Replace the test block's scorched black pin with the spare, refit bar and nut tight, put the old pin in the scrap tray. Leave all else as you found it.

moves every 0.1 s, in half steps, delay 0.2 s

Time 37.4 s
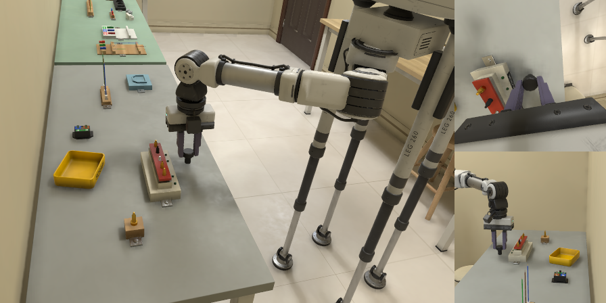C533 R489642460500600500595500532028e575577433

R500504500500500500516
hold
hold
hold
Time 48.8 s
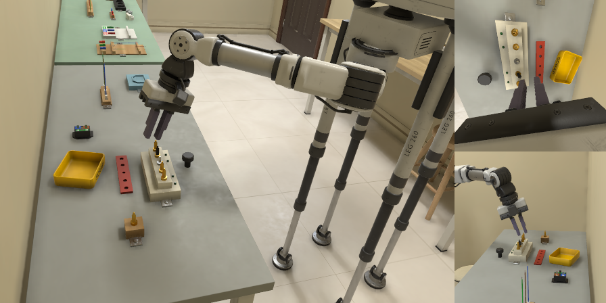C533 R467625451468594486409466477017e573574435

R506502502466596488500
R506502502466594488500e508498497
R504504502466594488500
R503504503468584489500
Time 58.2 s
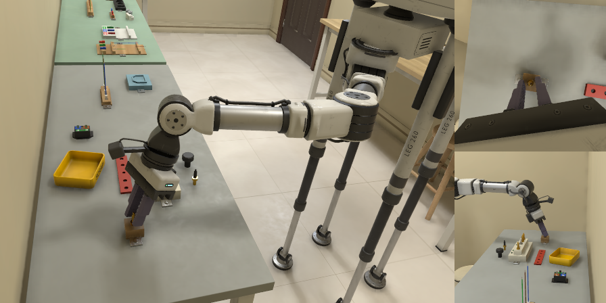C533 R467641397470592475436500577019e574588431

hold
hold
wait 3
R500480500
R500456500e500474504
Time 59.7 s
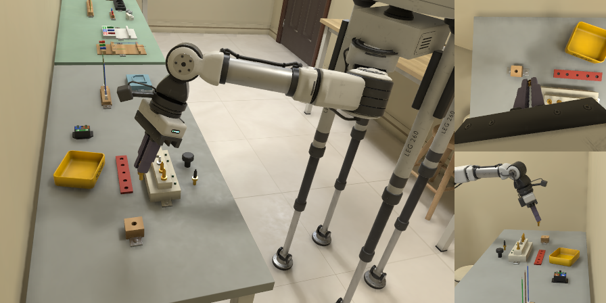C533 R468620419467592478445500583006e578575432

R507504613502516501500e498490504
R505512597503514499500e491494505
R503534566501510498500
R502552538500506500500
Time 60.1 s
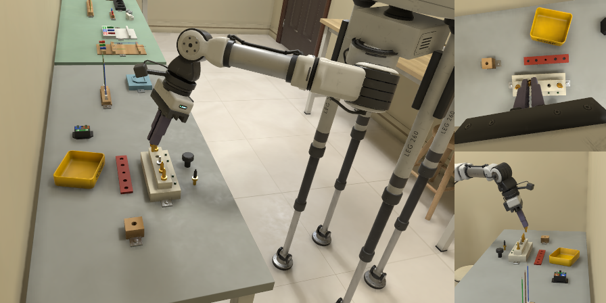C533 R470620444465592482456500590006e579572433

R500548515
R501532503
R500514500
R500506500
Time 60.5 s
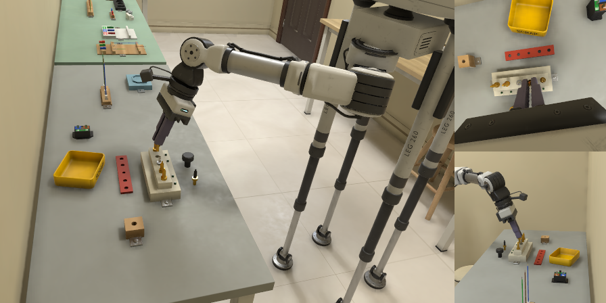C533 R470629452464592484459500591006e577576432

hold
hold
hold
hold
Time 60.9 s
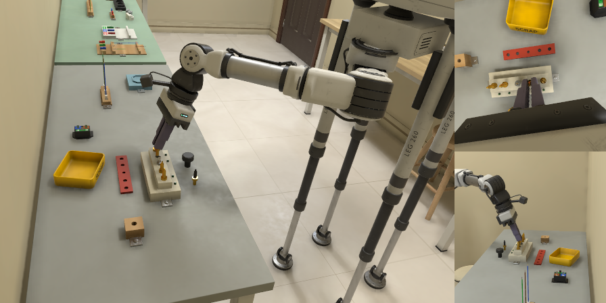C533 R470631452464592484459500591006e577576432

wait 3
R500502500
R500506500
R500510500
R500512500
R500512500
R500512500
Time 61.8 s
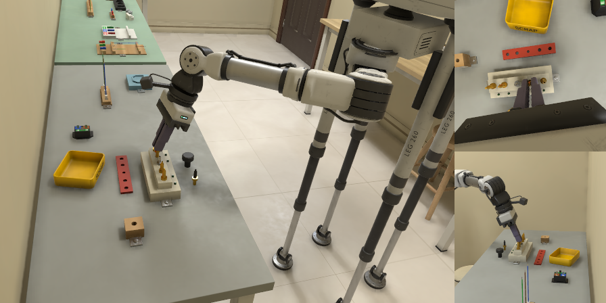C533 R470633452464592484459500591006e577577432

R500512500
R500512500
R500512500
R500510500e500498500
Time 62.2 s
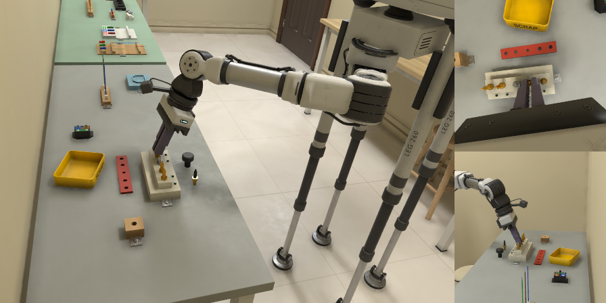C533 R470636452464592484459500591006e577579432

R500500500
hold
hold
hold
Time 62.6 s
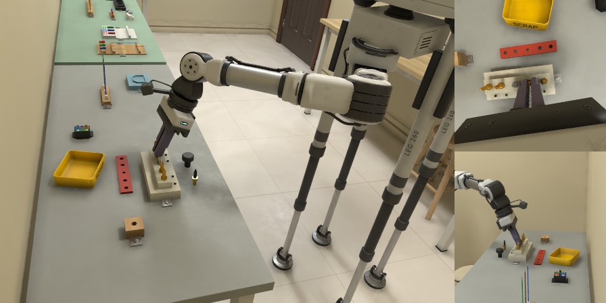C533 R470636452464592484459500591006e577578432

hold
hold
R500500500500500500511
hold
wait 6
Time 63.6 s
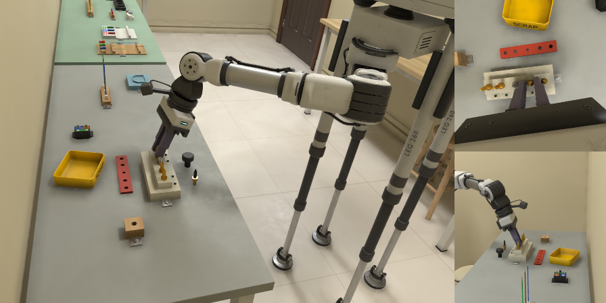C533 R470636452464592484459500591017e577578432

R498480499
R498460499502496501500
R494454498512470503500
R492462494524440504525
R487474495532420507500
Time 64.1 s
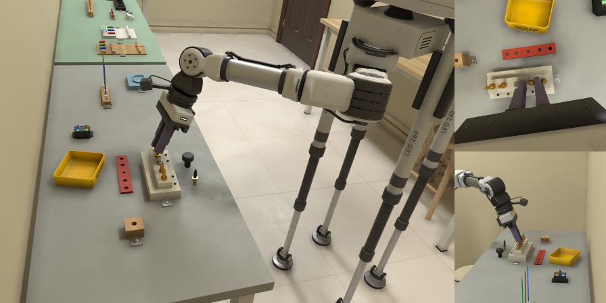C533 R470630451464592484456498590017e577576432

R486488496532410507500e477494512
R486494496533406505500e475494513
R485496494533406505500e475494513
R485498494531406504500e477498512
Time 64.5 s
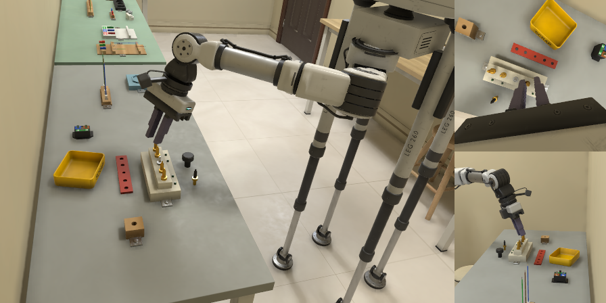C533 R467625450470595486410477537030e572575435

R487500495528404505500e476500511
R487500495526402505500e477500512
R487500495527404503500e475498513
R485500494525404502500e474498515
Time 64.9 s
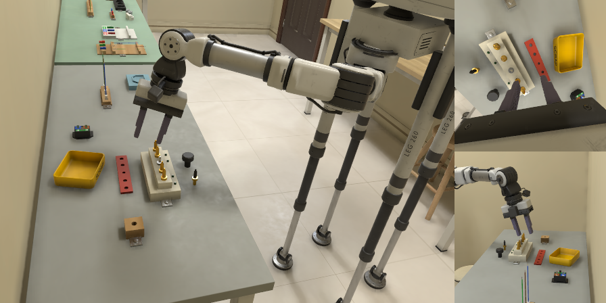C533 R464625449476596489411473463042e567575437

R484502496523402501500e473498517
R487502495522402500500e476498516
R487500495520402500500e475498518
R487500495517402501500e475498518
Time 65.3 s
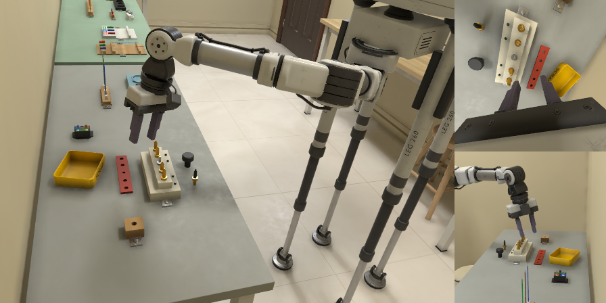C533 R461625448481598491452483414042e561575441

R486502496517402501500e475498518
R484500496516402498500e474500521
R485500494514400497500e471502523
R487504495512400497500e471502523
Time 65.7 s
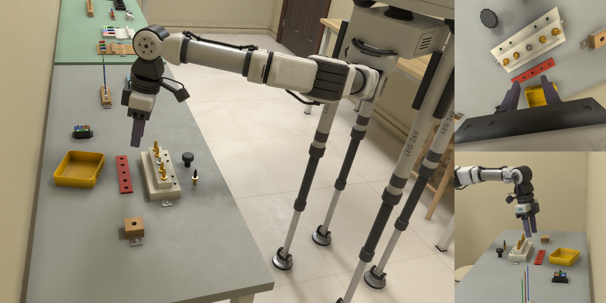C533 R458625447487599494523497403042e555574445

R487506495512402497500e471504523
R485508494510402496500e469506526
R486514496509400495500e470512524
R486522496507402494500e470516524
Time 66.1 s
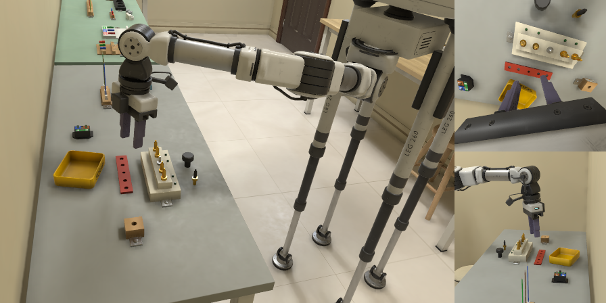C533 R455626446494600497588504452042e549575450

R487528495504406495500e471516523
R489536495502424494500e479520519
R493542497502446496500e485522511
R496538498501470498500
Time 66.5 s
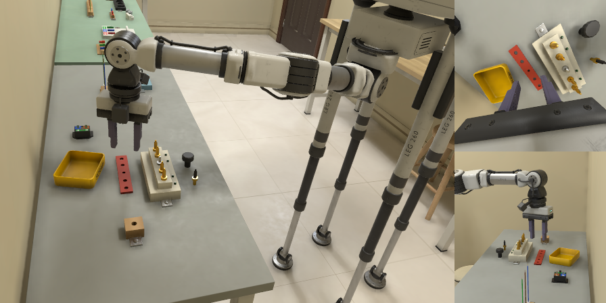C533 R452632445499600500598501518042e543579455

R498524499500488500500
R500512500
R500506500
R500502500500500500500
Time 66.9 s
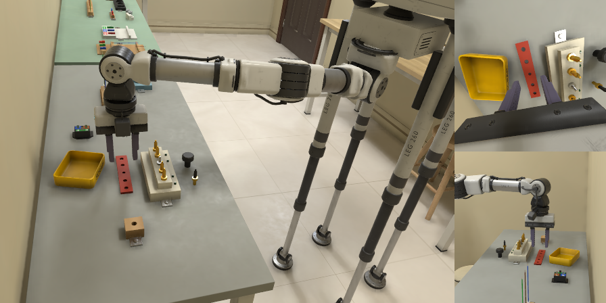C533 R452638445500600500595500532042e542582456

hold
hold
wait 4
R498516499500500500497
R498532499
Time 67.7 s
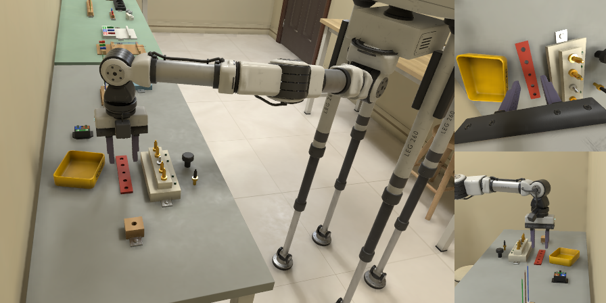C533 R452639445500600500595500532042e542582456

R499538502
R499534502
R500528500
R500520500
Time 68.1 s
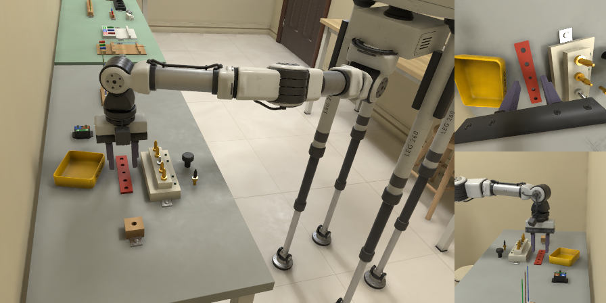C533 R451646445500600500595500532039e541586455

R500512500
R500506500
hold
R500500500500500500461
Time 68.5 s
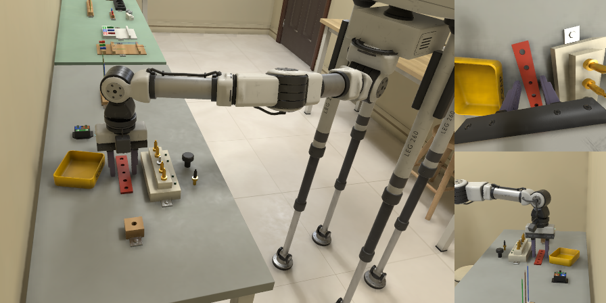C533 R451649445500600500595500532039e541588454

hold
hold
hold
hold
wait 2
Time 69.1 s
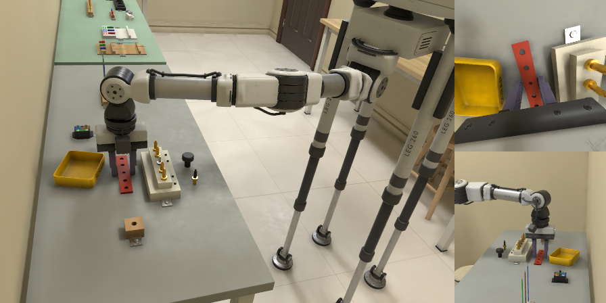C533 R451649445500600500595500532027e541588454

hold
R500482500
R500460500
R504432500e504460506
R509412499
